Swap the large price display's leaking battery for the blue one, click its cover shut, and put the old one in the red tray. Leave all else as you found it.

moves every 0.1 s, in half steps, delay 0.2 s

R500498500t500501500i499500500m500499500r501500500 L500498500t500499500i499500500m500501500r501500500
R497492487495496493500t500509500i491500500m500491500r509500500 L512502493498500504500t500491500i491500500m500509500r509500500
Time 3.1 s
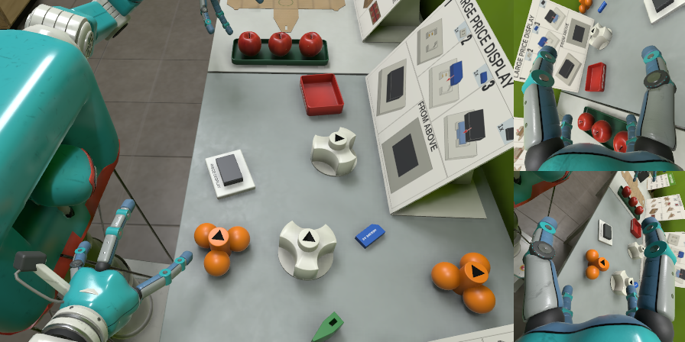C554 R458620303513550586599496488126t500427623i572500623m500572623r428500623e432653221 L487619448561551439426509433126t500573623i573500623m500427623r427500623e399638479

R493484470488492483500t500512500i488500500m500488500r512500500 L532510480495498511500t500488500i488500500m500512500r512500500
R491480455482488478500t500511499i489500499m500489499r511500499 L551516460494498517500t500489500i489500500m500511500r511500500
R492480454478486476500t500508499i490500499m500490499r510500499 L559516442494500522500t500492500i489500500m500511500r511500500
R493480456477486475500t500506500i489500500m500489500r511500500 L560510432493500523500t500494500i489500500m500511500r511500500
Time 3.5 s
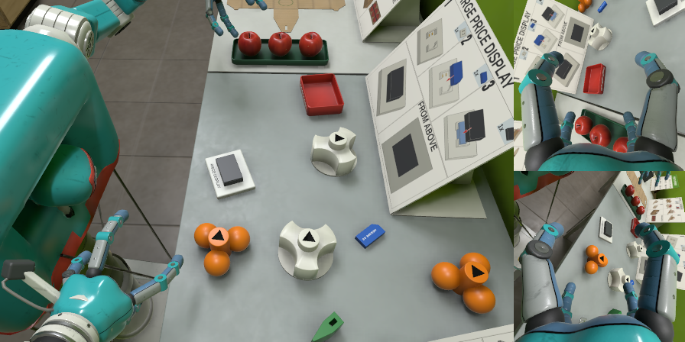C554 R458618298513554583599487492111t500438624i562500624m500562624r438500624e432650219 L492621445559553439427503432112t500563623i563500624m500437624r437500624e401637480

R493480459477486475500t500505500i489500500m500489500r511500500 L556504423493500523500t500495500i489500500m500511500r511500500
R499476475475486479500t500505500i495500500m500495500r505500500 L548498416495500524500t500495500i496500500m500504500r504500500
R506470496474486481500t500506500i495500500m500495500r505500500e531426482 L539492412495498524500t500494500i496500500m500504500r504500500
R514470513474486481500t500503500i499500500m500499500r501500500e538416490 L525486408497496525500t500495500i500500499m500500499r500500499
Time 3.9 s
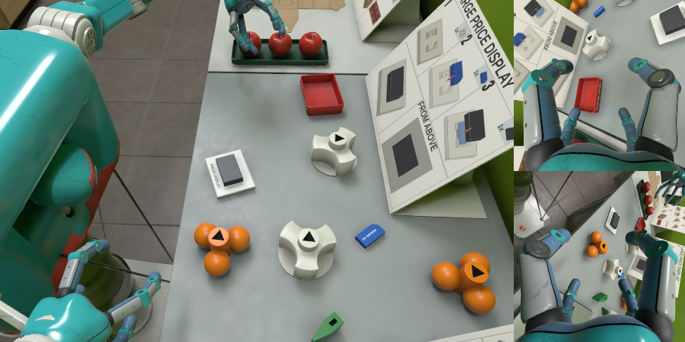C554 R457614289516565575595469506091t500446623i550500623m500550623r450500623e433641213 L504624429549559436427487433092t500555624i550500623m500450623r450500623e415627483

R514472522474484481500t500507500i482500498m500482498r518500498 L509480404499494529500t500493500i483500498m500517498r517500498
R513476529473484482500t500501500i499500500m500499500r501500500e550424516 L491480404503492530500t500499500i498500500m500502500r502500500
R514478531473486482500t500504500i495500500m500495500r505500500e540414513 L475482410506490529500i498500500m500502500r502500500
R513480529472486484500t500501500i507500500m500507500r493500500e538420518 L461486412509492527500t500499500i505500501m500495501r495500501
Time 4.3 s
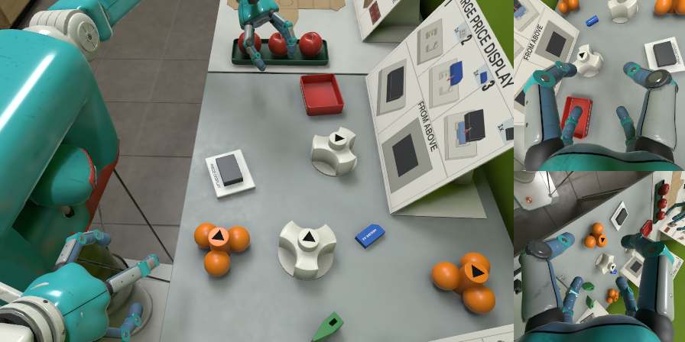C554 R459609292518576562588459524076t500452623i541500623m500541623r459500623e442625212 L509621410538568437434472430076t500547624i542500623m500457623r458500623e431611482

R511478528471484486500e539428526 L455492411513496524500i503500500m500497500r497500500
R511480528471484486500i504500500m500504500r496500500e532424529 L455500411517498520500
R511482528471484486500e524422528 L456506414522498515500
R510482525470482488500 L456508414526496511500
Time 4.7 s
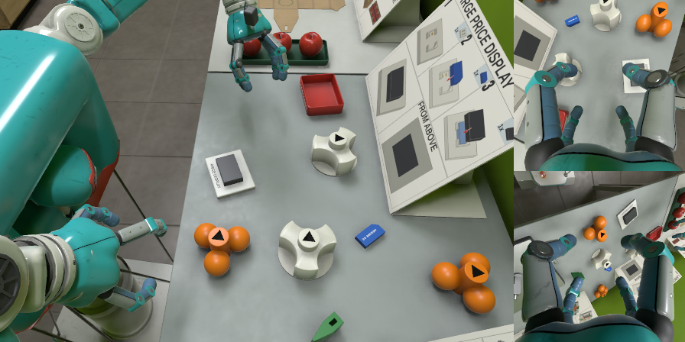C554 R463605298521586547579457543079t500453623i545500623m500545623r455500623e451607216 L501620390527579445444466424079t500547624i546500623m500454623r454500623e445602477

R510482525470482489500e517424533 L458512413530496506500
R510484525471484490500e507416535 L461518416531494500500
R508482524471484490500e507424537 L464520424530492497500
R506484523473486491500e506434538 L469520440527492495500
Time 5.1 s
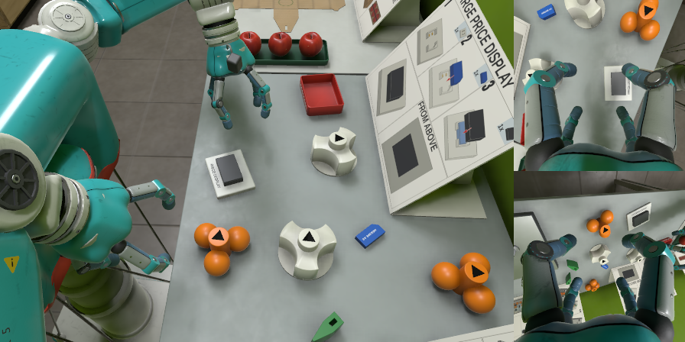C554 R466602303524592530569462562080t500453623i546500623m500546623r454500623e456590224 L493623372522590464448480417079t500546624i546500623m500454623r454500623e467601461

R506488519477488493500e500444531 L476520457522492495500
R504492511484492497500e497462519 L484514474513494497500
R500494504e496480507
Re498496499
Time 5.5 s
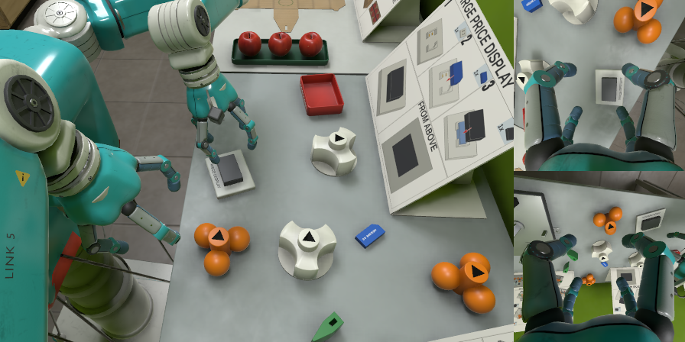C554 R468600306527595516561471574080t500453623i546500623m500546623r454500623e457576232 L487628361527595482453496412079t500546624i546500623m500454623r454500623e482597440

L499498502500500500500
hold
hold
R497496501
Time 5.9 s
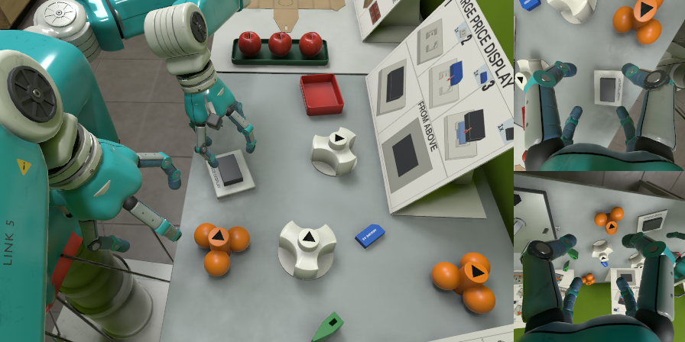C554 R468600307527595513560473575080t500453623i546500623m500546623r454500623e457573233 L487628360527595484454498411079t500546624i546500623m500454623r454500623e483597437

R496494500 L496496498
hold
L497496501
hold
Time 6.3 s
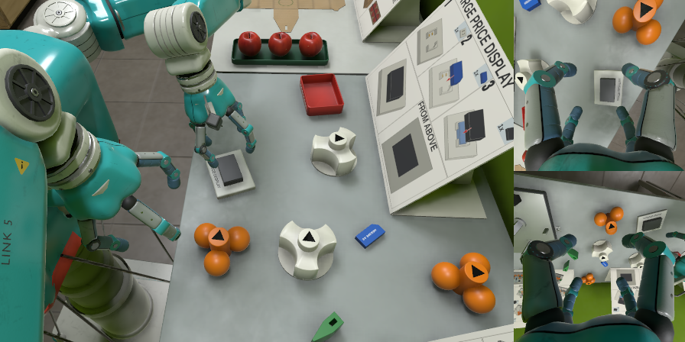C554 R468599307527595513560472575080t500453623i546500623m500546623r454500623e457573233 L487628359527595484454498411079t500546624i546500623m500454623r454500623e483597437

hold
B500500501
B500500507
B500500519
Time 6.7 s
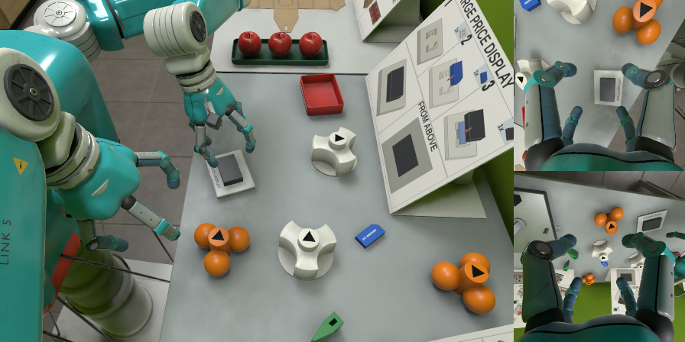C554 R468599307527595513560472575080t500453623i546500623m500546623r454500623e457573233 L487628360527595484454498411079t500546624i546500623m500454623r454500623e483597437

B500500534
R496498503 B500501546
R501498503500498500500 L499498502 B500503554
B500504563
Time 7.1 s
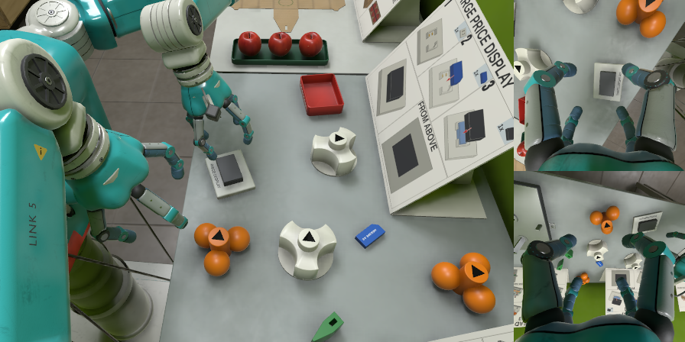C554 R469599311526595515554472579080t500453623i546500623m500546623r454500623e462573235 L485628365528595486460498408079t500546624i546500623m500454623r454500623e478597441

R499498502 B500506569
L497496501 B500508573
B500511573
B501513572
